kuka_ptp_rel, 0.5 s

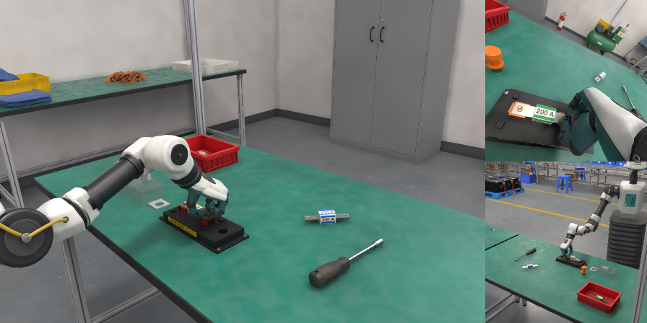R joints 27 20 81 11 -73 31, 575 -387 40, 4 18 -98, 86 -50 -6, 3, tips 17 34 106, 18 59 107, 6 45 65, -10 42 59, -22 40 53. Torso joints 351. Base. Camera -122 -950 513, 78 51 -35, 53 -85 -4

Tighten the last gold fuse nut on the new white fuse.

PTP_REL {A1 5.35, A2 9.82, A3 -10.85, A4 41.96, A5 1.53, A6 -58.19}
GRIP(0.0)
SET_thumb({thumb_x 0.1, thumb_y 5.0, thumb_z -0.1})
SET_index({index_x 0.0, index_y -5.0, index_z 0.0})
SET_middle({middle_x 0.0, middle_y -1.5, middle_z 8.2})
SET_ring({ring_x 0.1, ring_y -2.0, ring_z 6.9})
SET_little({little_x 0.7, little_y -1.1, little_z 5.0})
